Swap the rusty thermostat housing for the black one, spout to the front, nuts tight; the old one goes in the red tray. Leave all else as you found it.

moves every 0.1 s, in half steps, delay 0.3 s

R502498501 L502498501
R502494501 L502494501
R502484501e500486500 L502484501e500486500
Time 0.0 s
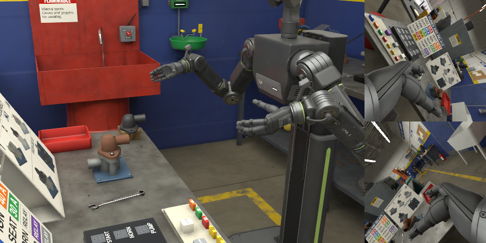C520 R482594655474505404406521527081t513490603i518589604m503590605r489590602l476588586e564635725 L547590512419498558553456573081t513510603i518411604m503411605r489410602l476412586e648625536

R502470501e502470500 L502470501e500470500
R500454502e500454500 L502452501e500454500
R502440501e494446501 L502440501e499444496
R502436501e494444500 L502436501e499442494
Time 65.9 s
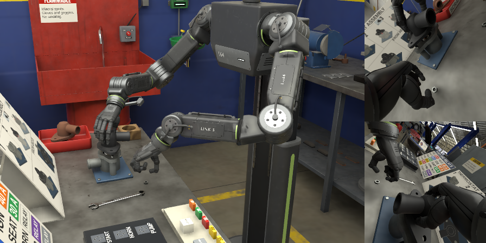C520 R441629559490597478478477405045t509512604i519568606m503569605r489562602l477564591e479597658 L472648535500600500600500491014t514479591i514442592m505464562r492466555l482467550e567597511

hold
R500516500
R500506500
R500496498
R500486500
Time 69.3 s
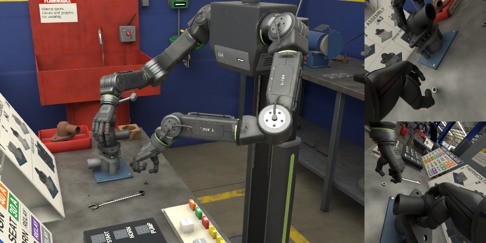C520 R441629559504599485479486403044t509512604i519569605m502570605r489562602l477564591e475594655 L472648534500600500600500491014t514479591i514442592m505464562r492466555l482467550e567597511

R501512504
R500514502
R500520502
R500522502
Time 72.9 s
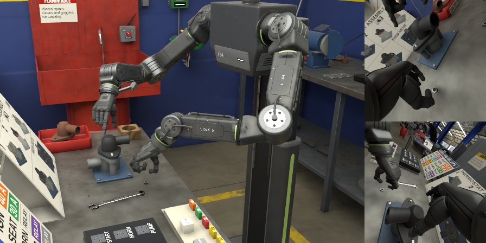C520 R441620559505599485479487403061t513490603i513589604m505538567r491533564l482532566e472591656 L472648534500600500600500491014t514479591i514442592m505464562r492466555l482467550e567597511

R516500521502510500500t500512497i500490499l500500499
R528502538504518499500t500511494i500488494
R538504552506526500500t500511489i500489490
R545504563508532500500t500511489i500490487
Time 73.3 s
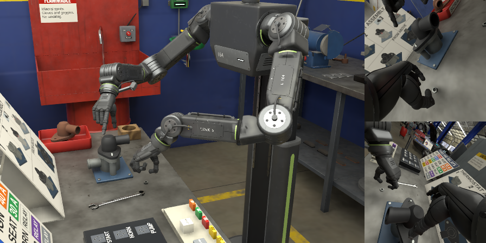C520 R441620560504599485479487403058t513491604i513588604m505537562r492533557l482533551e473591656 L472648534500600500600500491014t514479591i514442592m505464562r492466555l482467550e567597511

R548504568510536500500t500512492i500490492
R550504570510536500500t501511496i501490496
R549504570510536500500t501506499
R548506568510536500500i501495500
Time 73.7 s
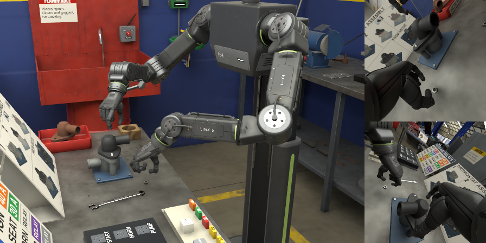C520 R446620567503599488466489406034t513508594i513571596m505537562r492533555l482533550e476593664 L472648534500600501600500491014t514479591i514442592m505464562r492466555l482467550e567597511

R547510564512536499500i500495500e528504545
R542516560512534499500e517494541
R538526552510534500500t500502500i500498500e513494534
R532544546508528500500t500501500
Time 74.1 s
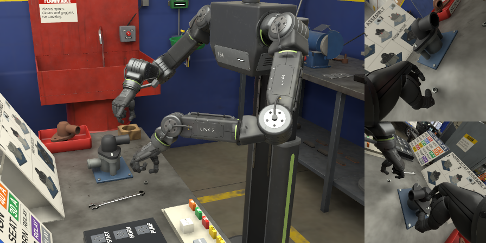C520 R454621579501600493447494415019t514517591i514561592m505537562r492533555l482533550e482595674 L472648534500600501600500491014t514479591i514442592m505464562r492466555l482467550e567597511

R528568538t500505499i501494498m500500499r500501499l500500499
R521586528t500501500i500499500m500500501r500501500l501500500
R512598516t500503499i500497499m501500500
R506594507t500500501i500503501m500500501l500500501
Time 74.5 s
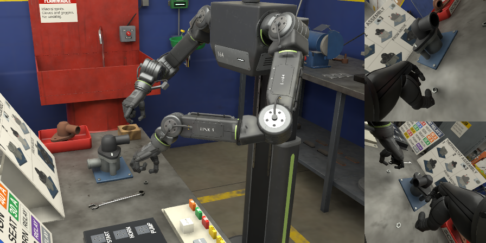C520 R460625588500600498432499427016t514519591i514558592m505537562r492533555l482533550e485595680 L472648534500600500600500491014t514479591i514442592m505464562r492466555l482467550e567597511

R502584501e532524494
R502560501t500499500e525520492
R502534501
hold
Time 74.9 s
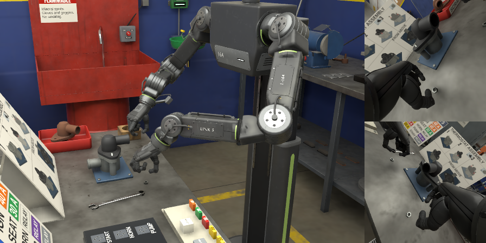C520 R463640592500600499430500429012t514522590i514555591m506537562r492534555l483533550e491598683 L472648534500600500600500491014t514479591i514442592m505464562r492466555l482467550e567597511

R502502501
hold
hold
R502514501502502500500 L504514501500502500500
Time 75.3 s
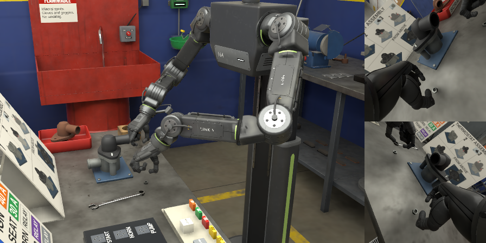C520 R463648592500600499430500429014t514521590i515558592m505537563r492534555l482533551e494600683 L472648534500600500600500491014t514479591i514442592m505464562r492466555l482467550e567598511

R504530501502506500500 L506528500500504500500
R504542501502508500500 L507540502500506500500
R504542501500508502500 L506542500499508502500
R504538501500506502500 L506538500
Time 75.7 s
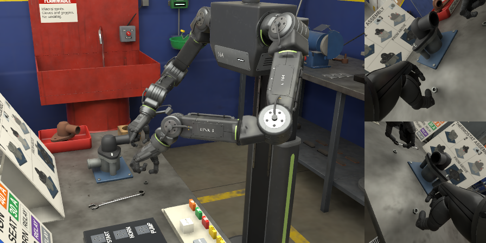C520 R463650592500600500429500429014t514521590i515558592m505537563r492534555l482533551e494600683 L472649534500600500600500491014t514479591i514442592m505464562r492466555l482467550e567598511

R505530503 L504530501
R504518501 L504518501
L502508501500500500500
hold
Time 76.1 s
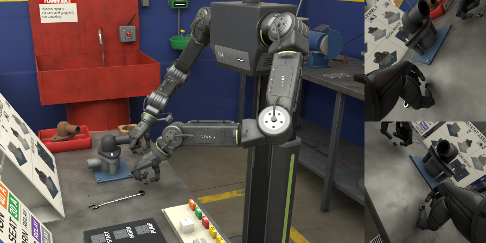C520 R463657592500600500426500432014t514521590i515558592m505537563r492534555l482533551e498603681 L473656534499600500599501487014t514479591i514442592m505464562r492466555l482467550e567599512

Ri499500500
hold
hold
Rt500505500i500495500 Lt500495500i500505500
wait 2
Ri500495500 Li500504501
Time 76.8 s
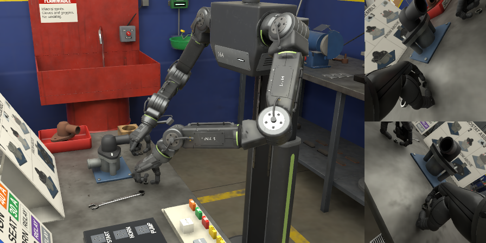C520 R463658592500600500426500433014t514521590i514558591m505537563r492534555l482533551e498604681 L473658535499600500599501487014t514479590i514442591m505464562r492466555l482467550e567599513

Rt500501500 Li500504501
Rt500502500i500496500 Lt500499500i500504501
Rt500502500i500496500 Lt500498500i500505500
Rt500499500i500499500 Lt500499500i500501500
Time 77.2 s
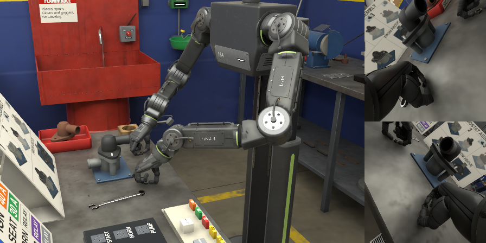C520 R463658592500600500426500433006t514526590i515553591m505536563r492534555l482533551e498604681 L473658535499600500599501487006t514474590i515447591m505464562r492466555l482467550e567599513

Rt501501499i501498499m500500499r500500499l500500499 Lt500499499i500502499l500500499
Rt501503498i501497498m500500497r500500497l501500498 Lt501497498i501503498m500500497r500500497l500500498
R500496502t501505498i501496498 L502496500l501500498
R500488500i500496499m500500497l501500498 L502488501t501496499i501504499l501500498
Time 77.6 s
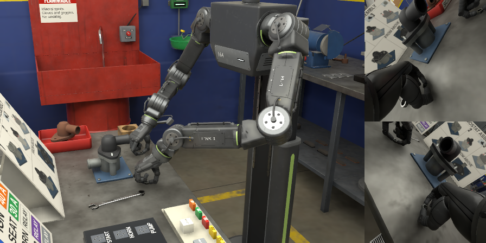C520 R463658592500600500426500433004t514526591i515549592m505536563r492534555l482533551e498604681 L473658535499600500599501487004t514474591i515451592m505464562r492466555l482467550e567599513

R500478500m500500497r500500498l500500498 L502478501t500496499m500500497r500500498l501500498
R502470500r500500498l500500498 L502470501r500500498l500500498
R502460501m500500497r500500498l500500498 L502460500i500505498m500500497r500500498l500500498e498484484
R502444500i501496498r500500498l500500498 L500448500m500500497r500500498l500500498
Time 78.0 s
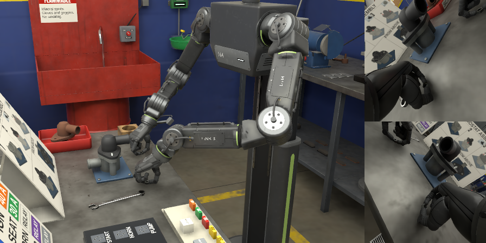C520 R463658592500600501426500433003t515527590i516549591m505537560r492534553l483533548e498603681 L473658534500600500599500487003t515473590i516451591m505463559r492466553l483467548e567599513

R502424500500498500500 L500428502500498500500
R501402498m500501498r500501498l500501498 L501408504
R489394488 L492398508
R468398473500496500500 L473398515500498500500m500499499r499499499l500499499
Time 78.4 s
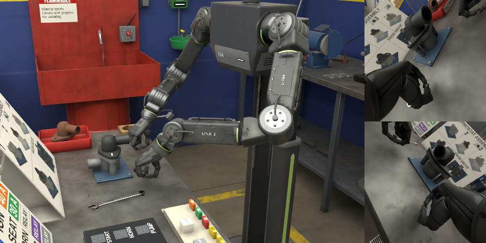C520 R463652592500600500426500433003t515527590i515549592m505537556r492534551l482533546e497602682 L473652535499600500599501487003t514473590i515451592m505463556r492466550l482467546e567597510

R444422456 L448418523500496500500
R422452443500496500500 L422446534
R409480434 L404474538500496500500
R402494430500496500500e450488418 L398490544
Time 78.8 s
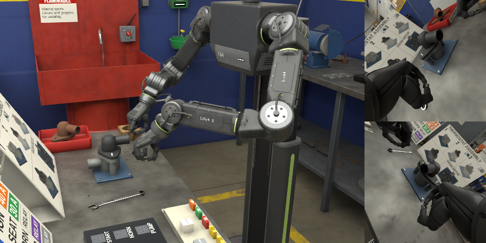C520 R461635590499600500427500432004t515527590i516549592m505538554r492535549l482534544e492600680 L471636536499600500599501488003t514473590i515451592m505463555r492466549l482467545e565594507

R409500434e455486420 L404498543500498500500
R421500441 L419500537
R444502458 L441500527
R469500477 L469500516
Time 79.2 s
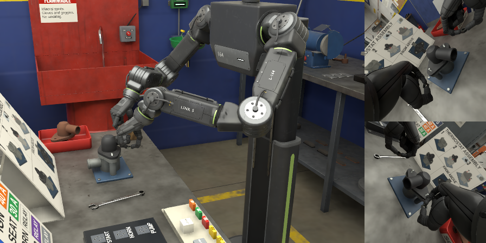C520 R447630580500600501428501430004t515527590i516549592m505538554r492535549l482534544e483598668 L457630541500600500600500490004t514473590i515451592m505462554r491465549l482466544e551592513

hold
hold
hold
hold
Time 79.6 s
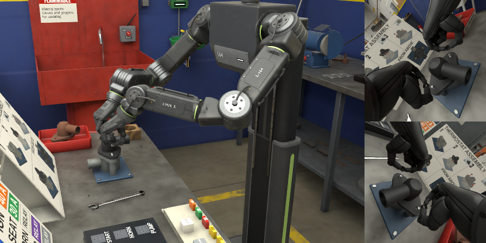C520 R436630572501600501429501429004t515527590i516549592m505538554r492535549l482534544e478596658 L445630546500600500600500491004t514473590i515451592m505462554r491465549l482466544e540590520

hold
hold
R500504500 L500504500
R500510498 L498510499
R500520498 L496520499
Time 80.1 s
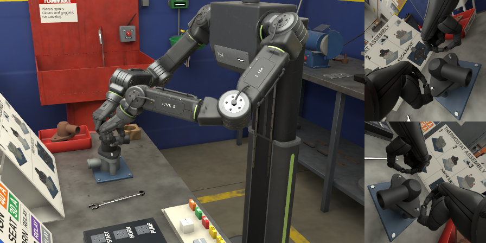C520 R436630571500600501429500430004t515527590i516549592m505538554r492535549l482534544e478596658 L445630547500600500600500491004t514473590i515451592m505462554r491465549l482466544e539590521

R501526498 L498524500
R502524500 L500524500
R502520501 L502520500
R502514501 L502514500
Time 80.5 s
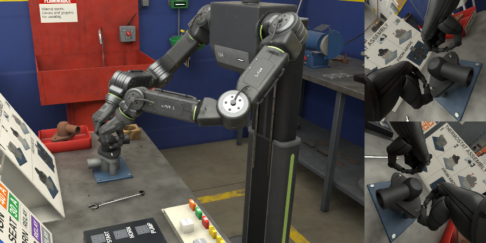C520 R435632571500600501429500430004t515527590i516549592m505538554r492535549l482534544e478597658 L444632546500600500600500491004t514473590i515451592m505462554r491465549l482466544e539590521

R500510500 L502510500
R502506500 L502506500
R504504499 L504504499
R506502500 L506502500
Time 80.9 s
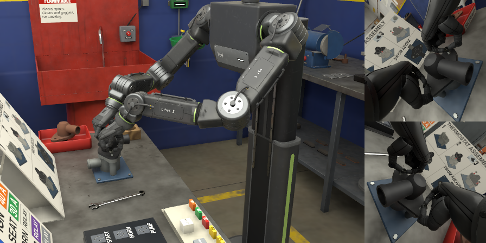C520 R435636571500600500429500430004t515527590i516549592m505538554r492535549l482534544e479598658 L444636546500600500600500491004t514473590i515451592m505462554r491465549l482466544e539591523

R507502502 L506502500
R503502503 L503502503
R501502504t500503499i501495497r499501499l500501500 L500502502500498500500
R500502502
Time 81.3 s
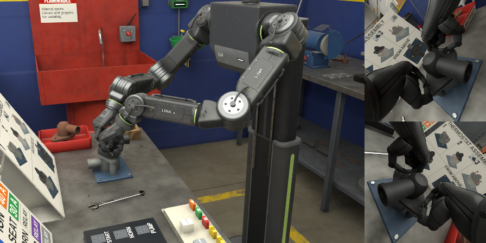C520 R435637571500600501429500430004t515527590i516549592m505538554r492535549l482534544e480598657 L444637546500600500600500491004t514473590i515452592m505462554r491465549l482466544e539592523

R502500500 L502500500
R502500500
hold
hold
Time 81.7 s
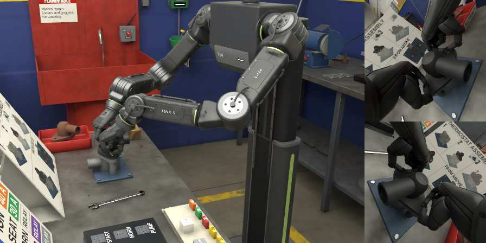C520 R435637571500600501429500430004t515527590i516549591m505538554r491536548l482535544e480598658 L444637547500600500600500491004t514473591i515452592m505462554r491465549l482466544e539592523

R502500501492500494500t500501500i500497499 L504500499510500500500t500498499i500502499
R502500501486500487500t500501500i500500501 L506502499518500500500t500499500i500501500
R503502503481500480500t500499500i500501500 L508502500526500498500t500501500i500499500
R503502505481500480500t500498500i500502500 L506502499526500498500t500502500i500498500
R503502520486500485500 L495502489520500499500t500503500
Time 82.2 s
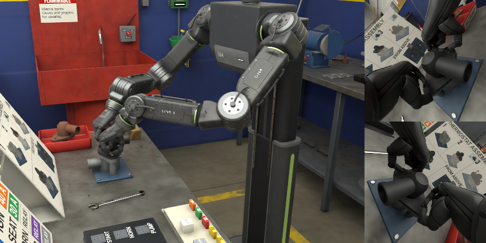C520 R435637571501600500429500430004t515527590i516549591m505538554r491536548l482535544e480598658 L444637547500600501600500491004t514474591i515452592m505462554r491465549l482466544e539592523

R499500529t500499500 L486500479t500501500
R485500514t500501500 L505498478
R476500487498500500500 L531498490t500498500i499498500m500500502r500500501l500500501
R493498463i500497498 L540498519500500500500m500501503
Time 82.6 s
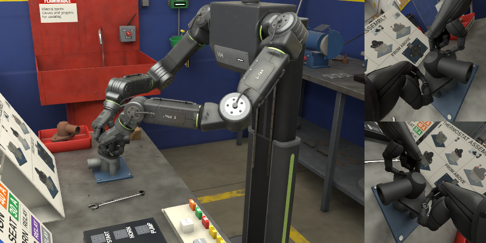C520 R436638572511599489429501430007t515525590i515552592m505538554r491536548l482535544e480598661 L444638546501599515600500491007t514475591i515449592m505462554r491465549l482466544e540592522

R522498455i500501499m500499503r500498502l500499502 L527500543i500498500m500500505r500502503l500500503e511510501
R544498479m500499504r500498503 L493500545m500501504
R549496506i500502501m500499504l500499503 L469502534i501507498r500501502
R524498529t508503499l501499502 L464498488r500500501l500500501
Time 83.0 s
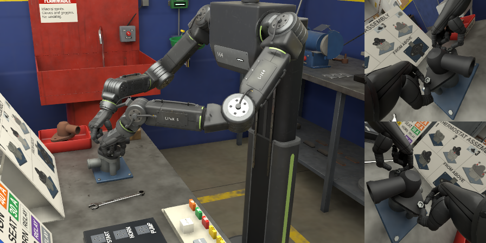C520 R433638572513598488429500429006t514526590i515551591m505538554r491536548l482535544e480597660 L446638544501599517600501492008t514475591i514446593m505463556r491465549l482466545e543593520

R487498540t503501500m500500502r500500503l500500501 L479498456i500501499m500500502r500500502l500500501
R462500520t501500500m500500502l500500501 L512498456l500500501
R453500495t499500500l500500501 L536498472
R480500470i500494498 L539500515t499497499m500500501r500500501l501500501
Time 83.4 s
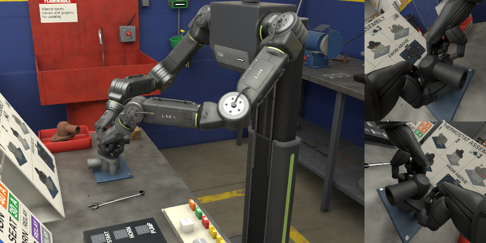C520 R439638571512599488429500430006t515526590i515553592m505536558r491534551l482534547e482599661 L443638550501599517600500491006t514474591i515447592m505464559r491467552l482466547e539592523

R516498459i499498499m500500501r500500501l501500501 L525498543m500500501
R545498481t500501500i499500500 L495498547r500499501
R551498508 L471500532i501506499l500501501
R524498529t507504499 L466498488r500499501
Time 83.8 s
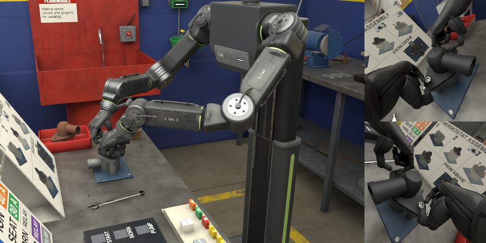C520 R433638571512599488429500429007t515525591i515553592m505536560r491534553l481533548e480598660 L446638544501599517600500492007t514474591i515447591m505464561r491467554l482466548e543592520

R487498538t502502500m500500501r500500501l500499501 L479498456i500501500
R461500518t501500500 L512498456
R451500496t499499500 L537498474
R482500469i500495498 L539500517
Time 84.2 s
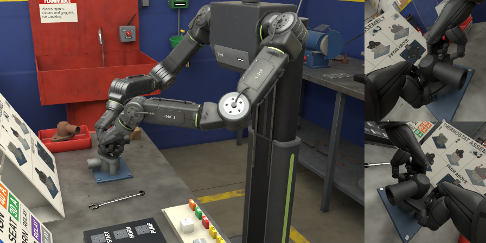C520 R439638571512599488429500429007t514526591i515554592m505536561r491534554l482534549e482599661 L443638549501599517600500491006t514474591i515447592m505464562r491466555l482467549e539592524

R517498461e495502464 L526498545
R545498481i500499500 L495498547
R551498508t505503500 L471500532
R524498531t507504499 L466498488
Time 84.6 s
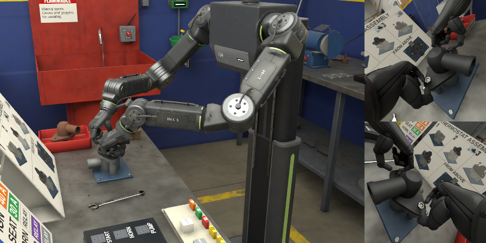C520 R433639571512599488429500429007t514525591i515553592m505536562r491534555l482533550e480598659 L446638544501599517600500492006t514474591i515446592m505464562r492466555l482467550e543593520

R487500540 L479498456
R460500520t500501500 L512500456
R451502496i500497498 L534498473
R480500470t499499500 L537500517
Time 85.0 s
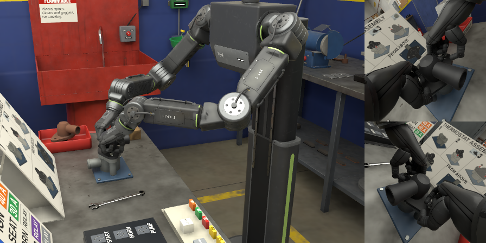C520 R439638571512599488429500430006t515526591i515553592m505536562r491534555l482533550e482599661 L443638549501599517600500491006t514474591i515447592m505464562r492466555l482467550e539592524

R518498458 L526498545
R545496481 L495498547
R553498507t505503500 L471500532
R526498531t508503500 L466498486
